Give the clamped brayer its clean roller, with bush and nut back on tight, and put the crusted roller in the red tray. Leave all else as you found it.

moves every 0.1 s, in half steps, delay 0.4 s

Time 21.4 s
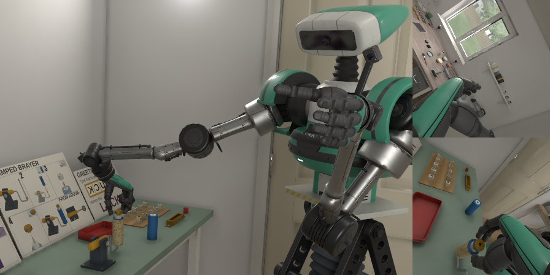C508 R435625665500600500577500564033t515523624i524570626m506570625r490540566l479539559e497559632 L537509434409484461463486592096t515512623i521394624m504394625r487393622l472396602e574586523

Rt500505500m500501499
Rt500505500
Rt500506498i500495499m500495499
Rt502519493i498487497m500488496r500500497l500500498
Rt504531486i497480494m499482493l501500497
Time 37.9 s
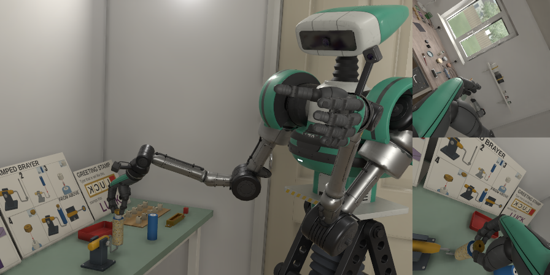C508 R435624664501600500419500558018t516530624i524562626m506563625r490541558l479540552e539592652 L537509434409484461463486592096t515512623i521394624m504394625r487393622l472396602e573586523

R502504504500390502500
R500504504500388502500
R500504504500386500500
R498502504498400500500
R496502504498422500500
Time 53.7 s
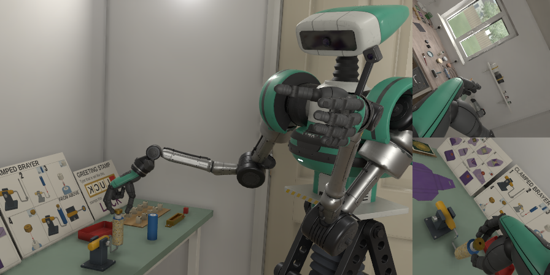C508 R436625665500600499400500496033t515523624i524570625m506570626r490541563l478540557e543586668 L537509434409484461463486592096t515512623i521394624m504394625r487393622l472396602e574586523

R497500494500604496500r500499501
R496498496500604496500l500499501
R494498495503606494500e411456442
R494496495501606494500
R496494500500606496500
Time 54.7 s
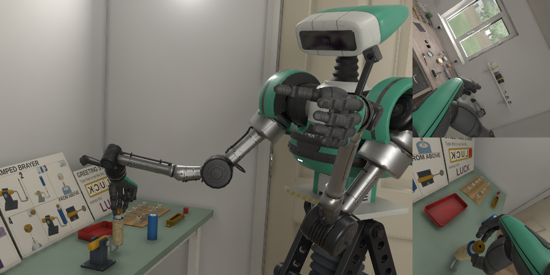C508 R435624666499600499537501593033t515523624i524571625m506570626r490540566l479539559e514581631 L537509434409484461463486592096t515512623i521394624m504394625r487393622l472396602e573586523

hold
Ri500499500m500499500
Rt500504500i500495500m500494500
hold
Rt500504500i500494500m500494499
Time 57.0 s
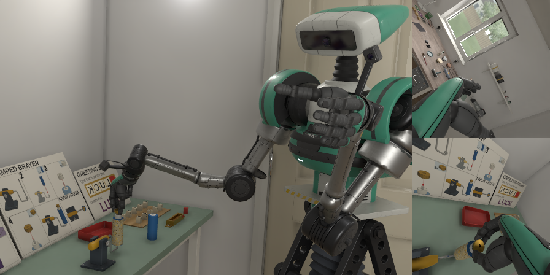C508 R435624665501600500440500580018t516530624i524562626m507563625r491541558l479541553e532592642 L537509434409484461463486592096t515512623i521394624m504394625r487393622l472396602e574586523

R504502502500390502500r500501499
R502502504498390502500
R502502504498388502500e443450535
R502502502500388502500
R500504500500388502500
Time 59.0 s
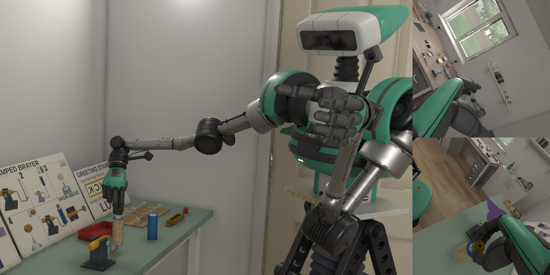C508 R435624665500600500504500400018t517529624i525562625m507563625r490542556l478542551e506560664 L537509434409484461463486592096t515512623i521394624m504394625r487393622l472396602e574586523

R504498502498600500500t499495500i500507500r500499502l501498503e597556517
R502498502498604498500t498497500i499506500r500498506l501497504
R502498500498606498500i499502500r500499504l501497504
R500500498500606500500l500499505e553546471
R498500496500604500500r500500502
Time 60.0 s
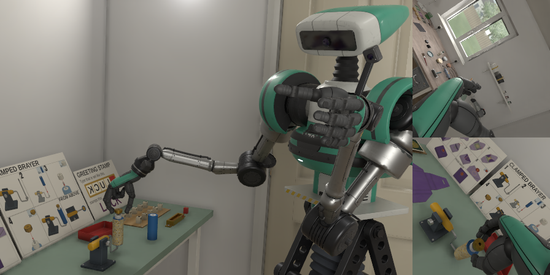C508 R436624665500600499400500505033t515523624i523570625m507570625r490541562l479539558e543586669 L537509434409484461463486592096t515512623i521394624m504394625r487393622l472396602e573586523

R496500496502604496500
R496500496501604494500
R496498498501606494500
R496498498501606494500
R498496498500604496500
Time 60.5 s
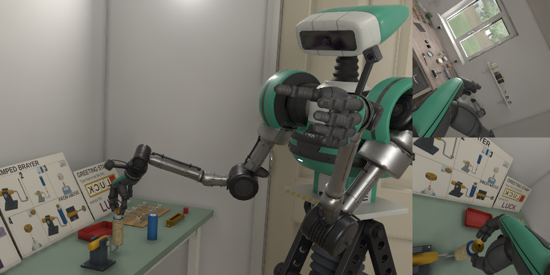C508 R435624665499600499450500586033t515523624i523570625m507570625r490541565l478539559e535592648 L537509434409484461463486592096t515512623i521394624m504394625r487393622l472396602e573586523

R498494496500576496500
R500496496500534496500
R502498498500508498500
hold
hold
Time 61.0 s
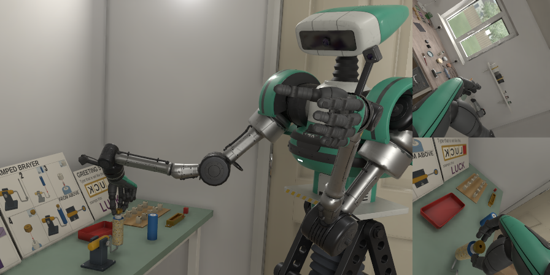C508 R435624665499600500542501591033t515523624i523570625m507570625r490541565l478539559e512579632 L537509434409484461463486592096t515512623i521394624m504394625r487393622l472396602e573586523

hold
Rt500503500i500496500m500497500
Rt500504500i500495500m500495500
Ri500495500
Rt500504500i500494500m500495500
Ri500494500m499500500
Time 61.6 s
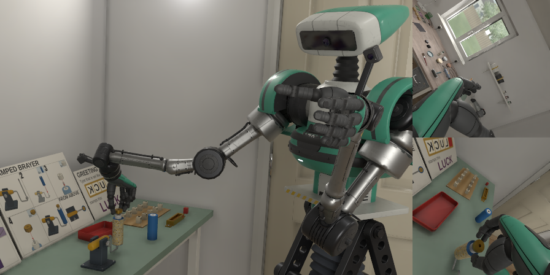C508 R435624665500600500550500587033t515523624i523570625m507570625r490541565l478539559e507575631 L537509434409484461463486592096t515512623i521394624m504394625r487393622l472396602e573586523

Rt499503501i500499500
Rt499499500i500498499m500499499
Rt500506499i499495499m500495499
Rt501512497i499491498m500492498r500500497l501501498
Rt502516495i498489497m500491497
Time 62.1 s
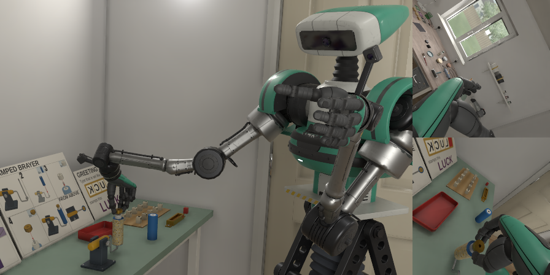C508 R435624665500600500550500587022t516528624i524564626m507565626r490541565l478539559e507575631 L537509434409484461463486592096t515512623i521394624m504394625r487393622l472396602e573586523

R500500498500490500500l501501497
R500500498500450500500t502514496i499489497r500500497e545544516
R500500498500410502500t501511497i499491497m499494498l500500498
R502500498500394502500i499491497m499493498r500500497l500500498
R502500500502392502500t501513496i498491497r500500497l500500498
R502500500502390502500t500515495i498490497m500492497l500501498
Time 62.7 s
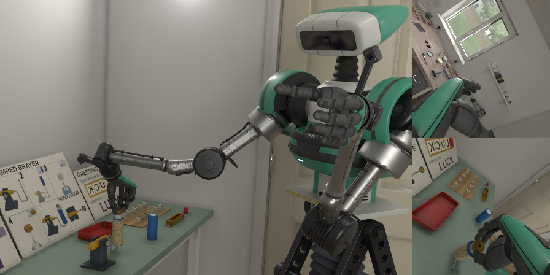C508 R435624665500600500547500588018t515530624i524563626m507563625r490541563l479540557e508575631 L537509434409484461463486592096t515512623i521394624m504394625r487393622l472396602e573586523

R504500500500390502500t500516495r500501497l500501498e581522578
R504500500500390502500l500501498
R504502502500392504500t499515496i497489497l500501498
R504502502498392504500m500491497r499501499
R504502504500392502500
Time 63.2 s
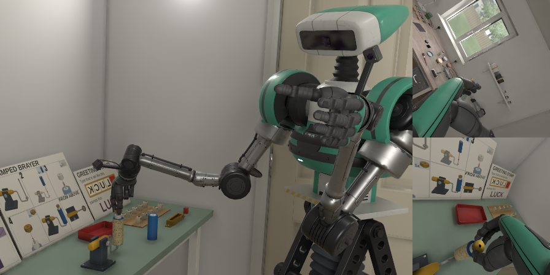C508 R435624665501600500456500590017t516531624i525562626m505562625r490541559l479540554e530591643 L537509434409484461463486592096t515512623i521394624m504394625r487393622l472396602e574586523

R502502504500392502500
R502504504500392502500e476452562
R501504506498392500500
R500504504498390500500
R500504502500390500500
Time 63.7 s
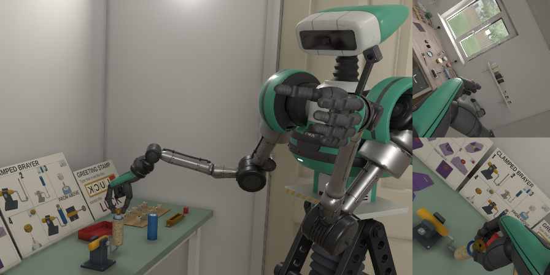C508 R435624664500600501400500507017t516531624i524562626m505563625r490542556l478542551e543587666 L537509434409484461463486592096t515512623i521394624m504394625r487393622l472396602e574586523

R498504502500394500500
R498504504500412500500
R498502502500428500500
R498502502500436500500
R498500502500454498500t499516495i499491497m501494498r500501499
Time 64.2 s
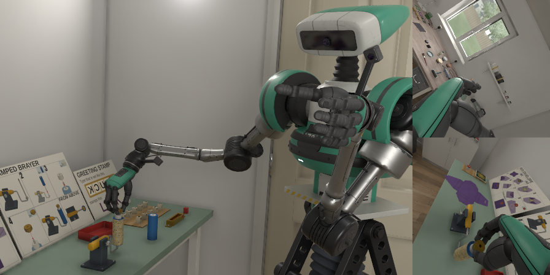C508 R435624664500600501443501418017t515530624i524561626m505562625r490542556l478542551e529574676 L537509434409484461463486592096t515512623i521394624m504394625r487393622l472396602e574586523

R498500502500480498500
hold
hold
R500498502
R500482502
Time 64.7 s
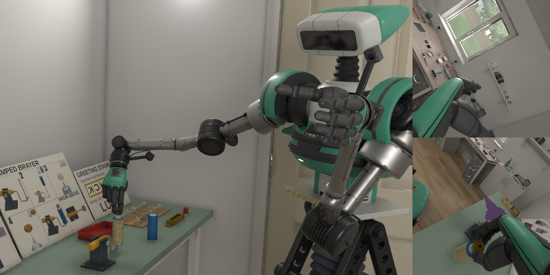C508 R436624665499600500505500400017t516530625i524561626m505561625r490542556l478542551e507560665 L537509434409484461463486592096t515512623i521394624m504394625r487393622l472396602e573586523

R500464502500504498500
R505462507500522498500t499511497i498494498m500495498
R515468511498544500500t500511497m500494497
R523476516498564500500t501512497e590554550
R524484520498578498500t502515495i498492497m500492496e597558537
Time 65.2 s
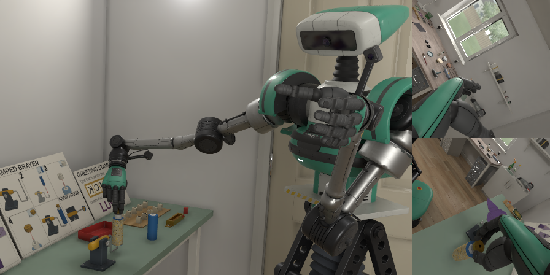C508 R435623665500600500507500400017t514530624i525560626m506562626r490543556l478542551e507559666 L537509434409484461463486592096t515512623i521394624m504394625r487393622l472396602e574586523

R526492522498586498500t503517495i498491497m500491496e600554527
R524498522498586500500e597550515
R524498522498586500500m500492497e590546500
R524500520498586498500
R524500518498586498500
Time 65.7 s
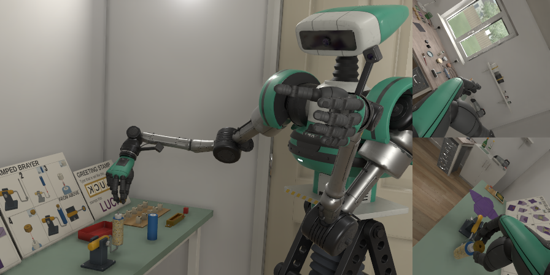C508 R439615667500600501463501407017t513530624i525560626m506563625r490543556l478542551e525570677 L537509434409484461463486592096t515512623i521394624m504394625r487393622l472396602e574586523

R523506516500586498500
R519534514500576498500
R515564511500564498500
R511590507500546498500
R506602501500530498500
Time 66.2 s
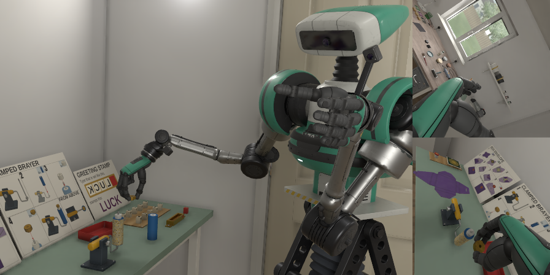C508 R445615673500600500407500463017t514530624i525560626m506562625r490543556l478542551e549581677 L537509434409484461463486592096t515512623i521394624m504394625r487393622l472396602e573586523

R504606500500524498500t503517495i497491497
R504602500500522500500
R504588496500516500500
R504572496502512498500
R502552496502508498500
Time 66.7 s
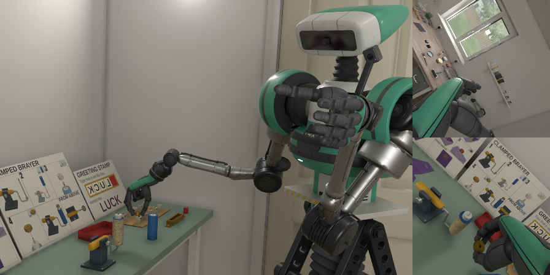C508 R449632677500600500401500516017t514530624i525560626m506562625r490543556l478542551e557590666 L537509434409484461463486592096t515512623i521394624m504394625r487393622l472396602e573586523

R500534498
R498526498t503514496i498492497m500493497
R500524498t503512497i498493498m500494498
R500516498
Rt501512497m500495498
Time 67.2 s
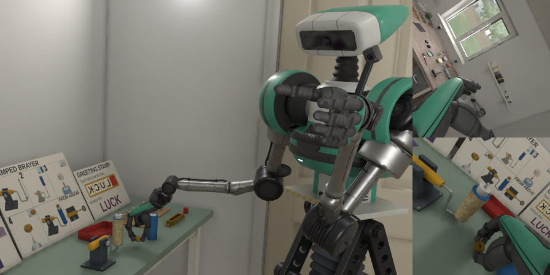C508 R450652678500600500405500530017t514530624i524561626m506562625r490543556l478542551e556594658 L537509434409484461463486592096t515512623i521394624m504394625r487393622l472396602e573586523

Rt501513496
Rt501512496
Rt501510497i499494498m500496498
Rt500504499i500498499m500498499
R500500500t500500501i500501500m500501500
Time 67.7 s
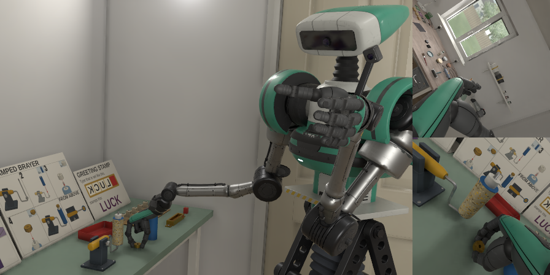C508 R450658678500600500405500531017t516529624i524561626m506562625r490543556l478542551e555594657 L537509434409484461463486592096t515512623i521394624m504394625r487393622l472396602e573586523

Rt500499500i500502500m500501500
Rt500498500i499502500m500502500
Rt500497500i499502500m500502500
Rt500495500i499506500m500505500r500500501l500500501
Rt500489500i500514499m500511500r500498504l501498503
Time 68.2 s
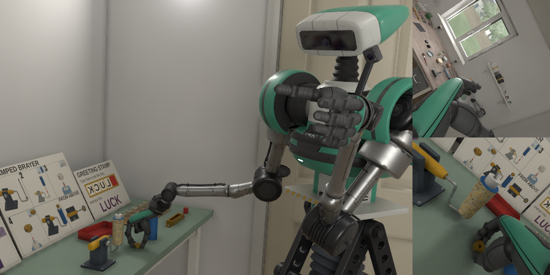C508 R450658678500600500405500531019t516528624i524562626m506562625r490543556l478542551e555594657 L537509434409484461463486592096t515512623i521394624m504394625r487393622l472396602e574586523

Rt500485499i500517499m500511500r500499504l500499503
Rt500486499i501509499r500498506l501498505
Ri500502500
Rt500501500i500498500r500500504l500500503
Rt500505501r500500502l500500502
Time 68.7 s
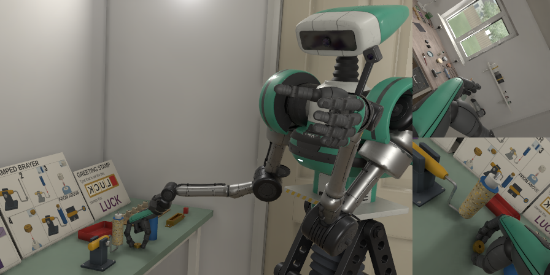C508 R450658678500600500405500531031t515523624i523569626m506569625r490542557l478541552e555594657 L537509434409484461463486592096t515512623i521394624m504394625r487393622l472396602e573586523

Rt500506501i500499500r500500502
Rr500500502
R500496500r500500502l501500501
R500482500t499502500
R502464500
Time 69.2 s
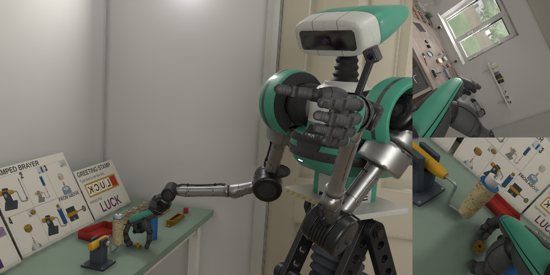C508 R450658678500600500405500531049t515513624i523578625m506576625r490541564l478540558e555594657 L537509434409484461463486592096t515512623i521394624m504394625r487393622l472396602e573586523

R500452500
R496446498t500499500
R491438491
R485436487
R483444486
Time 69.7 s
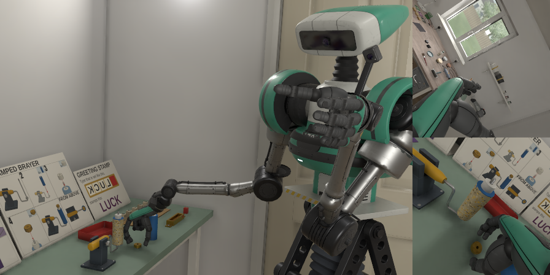C508 R450654678500600500405500531045t515517625i523577625m506576625r490541566l479539559e556594658 L537509434409484461463486592096t515512623i521394624m504394625r487393622l472396602e573586523

R487458491
R492476495
hold
R500498498t500501500
hold
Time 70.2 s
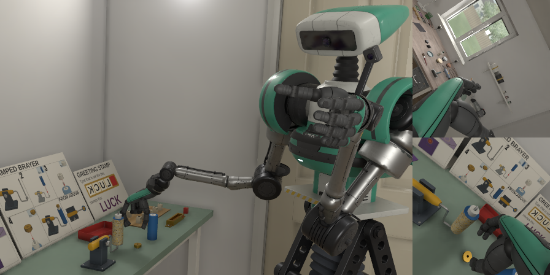C508 R447638675500600500405500531046t515516625i523577625m506576625r490541566l479539559e555593659 L537509434409484461463486592096t515512623i521394624m504394625r487393622l472396602e574586523

hold
R500500500
Rt500499500i500501501
Rt500494501i499507502m500491496
Rt500484501i496518501m499478482
Rt500476500i494524499m500470464
Rt500477498i493521497m501477459
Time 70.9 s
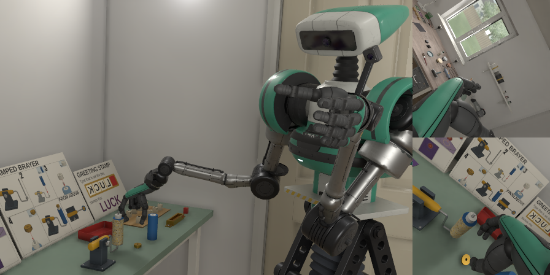C508 R446635674500600500405500531045t515517625i523577625m506576625r490541566l479539559e554593659 L537509434409484461463486592096t515512623i521394624m504394625r487393622l472396602e574586523

Rm501489469
Rm500499486
Rm500499494
Rm500500497
hold
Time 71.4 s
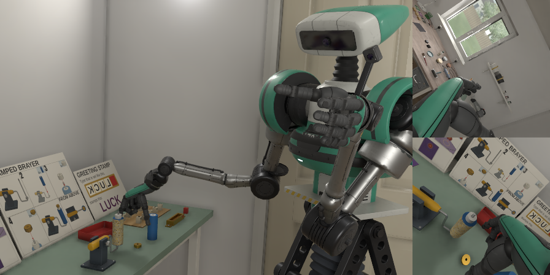C508 R446635674500600500405500531068t515491624i517604625m506544585r490541566l479539559e554593659 L537509434409484461463486592096t515512623i521394624m504394625r487393622l472396602e573586523

R500490500498504502500t501509502i500490502
R498466498491512507500t501515502i500485502
R494444495487522513500t500516501i499484501
R493430493482530516500t500511500i500488500
R493432491480534518500t500509500i500489500
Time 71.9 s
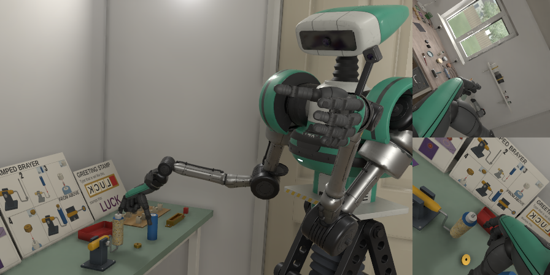C508 R446635674500600500405500531072t515488623i515606624m506544574r490541566l479539559e554593659 L537509434409484461463486592096t515512623i521394624m504394625r487393622l472396602e573586523

R493448489480536518500t500512500i500488500
R493466489480538518500t500512500i500488500e505508472
R493484489478538518500t500510500i500495500e513502493
R493496489478536518500t500500499i500497500e516502501
R493502489478536520500t501519496i502478495m500500499r500500498l500500499e516502499
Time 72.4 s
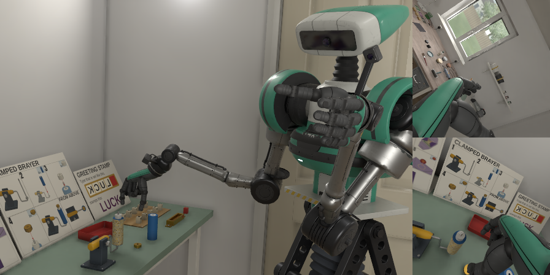C508 R444620672484598487416493554041t515508625i515583626m506544574r490541566l479539559e554595653 L537509434409484461463486592096t515512623i521394624m504394625r487393622l472396602e573586523

R493508489480536520500t500501500i500498500m500500501r500499500l500500501e516502495
R493510487480536518500t500513498i501488497m500500499r500500499l500500499e512502495
R493516487480532516500t499493502i499510502m500500501r500500501l500500501e509502495
R493518489483528514500i499507501e507502495
R491520491487522513500t500493501e502500498
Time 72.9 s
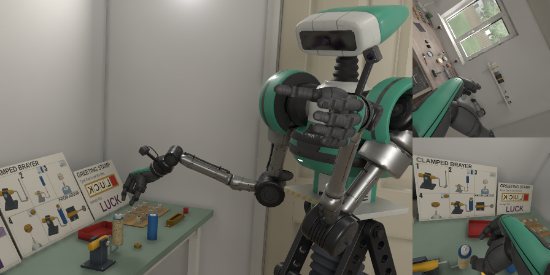C508 R441617669460589478442494581015t516525623i516565624m506544573r490541565l479539559e557597650 L537509434409484461463486592096t515512623i521394624m504394625r487393622l472396602e574586523

R489526493493512507500e497498510
R488532495e493496515
R488534495500502500500e491498507
R488528497
R492514497
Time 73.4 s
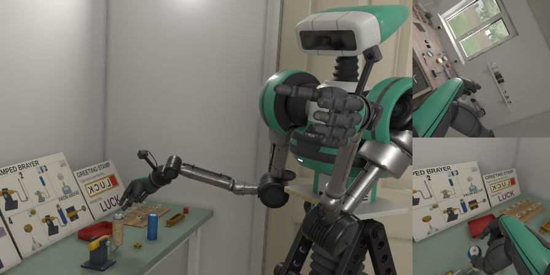C508 R438621666443579479465500594023t515521625i515573625m506544574r490540566l479539560e560597649 L537509434409484461463486592096t515512623i521394624m504394625r487393622l472396602e574586523

hold
R502500500
hold
hold
Rt500502500i500498500
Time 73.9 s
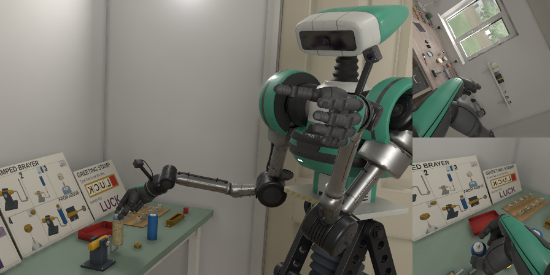C508 R436628665442579479466500594023t515521624i515573625m506544574r490540566l479539560e558597650 L537509434409484461463486592096t515512623i521394624m504394625r487393622l472396602e573586523

Rt500506500i500495500
hold
Ri500495500
Rt500504500i500495500
Rt500504500i500495500
Rt500504500i500495500
